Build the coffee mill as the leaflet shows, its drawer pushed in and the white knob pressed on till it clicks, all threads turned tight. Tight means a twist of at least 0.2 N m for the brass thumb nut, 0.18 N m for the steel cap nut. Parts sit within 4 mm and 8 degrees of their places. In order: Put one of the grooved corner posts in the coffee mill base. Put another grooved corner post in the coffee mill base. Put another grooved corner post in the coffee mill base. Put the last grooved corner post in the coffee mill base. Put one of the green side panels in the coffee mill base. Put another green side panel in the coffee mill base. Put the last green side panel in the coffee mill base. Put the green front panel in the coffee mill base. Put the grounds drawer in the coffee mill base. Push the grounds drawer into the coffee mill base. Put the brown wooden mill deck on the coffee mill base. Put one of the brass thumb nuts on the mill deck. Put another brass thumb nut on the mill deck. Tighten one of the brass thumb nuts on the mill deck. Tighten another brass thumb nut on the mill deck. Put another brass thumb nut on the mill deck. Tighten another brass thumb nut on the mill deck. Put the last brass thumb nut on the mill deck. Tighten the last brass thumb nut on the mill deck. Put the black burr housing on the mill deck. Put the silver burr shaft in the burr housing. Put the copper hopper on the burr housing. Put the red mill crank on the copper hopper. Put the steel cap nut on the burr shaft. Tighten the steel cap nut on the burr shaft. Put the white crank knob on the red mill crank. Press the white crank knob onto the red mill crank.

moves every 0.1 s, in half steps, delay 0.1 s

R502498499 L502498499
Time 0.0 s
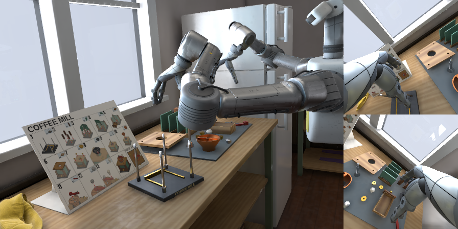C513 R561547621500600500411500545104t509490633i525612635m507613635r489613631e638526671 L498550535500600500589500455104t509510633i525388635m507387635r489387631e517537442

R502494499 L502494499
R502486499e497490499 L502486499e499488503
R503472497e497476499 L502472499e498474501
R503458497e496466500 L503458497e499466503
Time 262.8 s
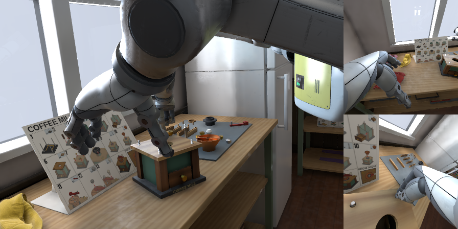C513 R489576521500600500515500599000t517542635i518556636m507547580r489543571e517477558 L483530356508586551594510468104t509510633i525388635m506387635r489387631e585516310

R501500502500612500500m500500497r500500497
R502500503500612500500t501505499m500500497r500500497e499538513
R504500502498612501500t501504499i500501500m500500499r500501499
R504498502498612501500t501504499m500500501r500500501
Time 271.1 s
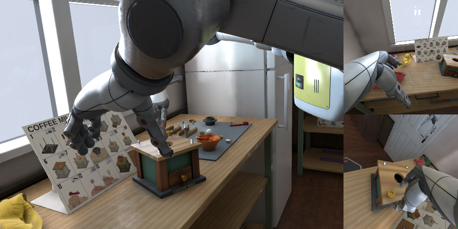C513 R489570523500600500497500400033t513517634i516585636m507547580r489543571e547486597 L483530356508586551594510468104t509510633i525388635m506387635r489387631e585516310

R543498596500442500500e524508518
R542518602499440498500e516514513
R543530604501438497500
R543534601502438499500
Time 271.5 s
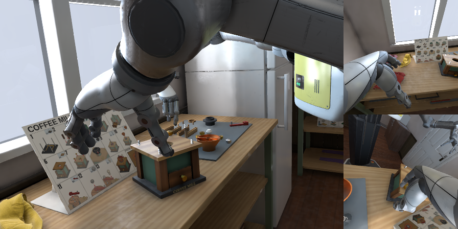C513 R498570543499600499538500407033t513517634i516585636m507547580r489543571e553486602 L483530356508586551594510468104t509510633i525388635m506387635r489387631e585516310

R545536600502438499500
R546534601502438499500
R546534601502436499500
R546534601503436498500
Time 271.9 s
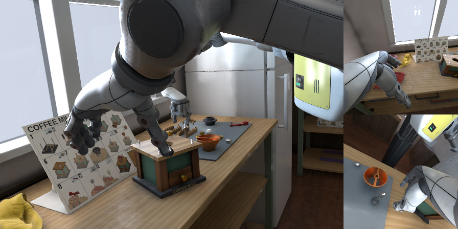C513 R507578565499600499575500434033t513517634i516585636m507547580r489543571e556489604 L483530356508586551594510468104t509510633i525388635m506387635r489387631e585516310

R546536601503438498500e501506502
R545534600502438499500e504500502
R546534601502438499500
R544534603504438499500
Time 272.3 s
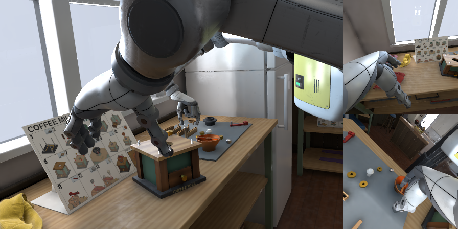C513 R516585586499600498597500474033t513517634i516585636m507547580r489543571e558489605 L483530356508586551594510468104t509510633i525388635m506387635r489387631e585516310

R546534601504438499500
R545536600502438499500
R545538600502438499500
R544538595503440501500
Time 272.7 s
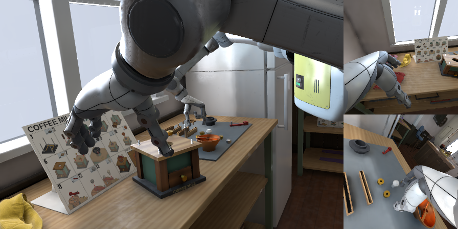C513 R525593608500600499598500519033t513517634i516585636m507547580r489543571e564490608 L483530356508586551594510468104t509510633i525388635m506387635r489387631e585516310

R537534581503450501500
R528526560503462501500
R516514535503478501500
hold
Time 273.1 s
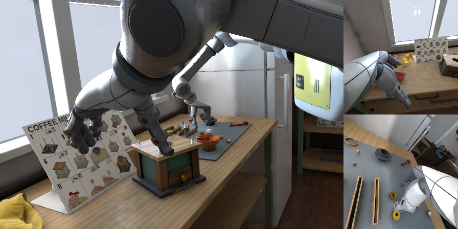C513 R532600623500600500587500550033t513517634i516585636m507547580r489543571e569490610 L483530356508586550594510468104t509510633i525388635m506387635r489387631e585516310

R503500501500498500500
hold
hold
hold
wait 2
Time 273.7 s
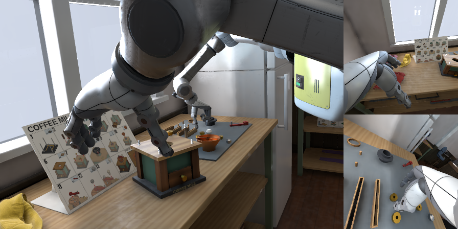C513 R532600624500600500586500551033t513517634i516585636m507547580r489543571e570490611 L483530356508586550594510468104t509510633i525388635m506387635r489387631e585516310

hold
R503498498
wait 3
R502508499t501506500i500495500e481502493
R501520497t501507500i500493500e478508493
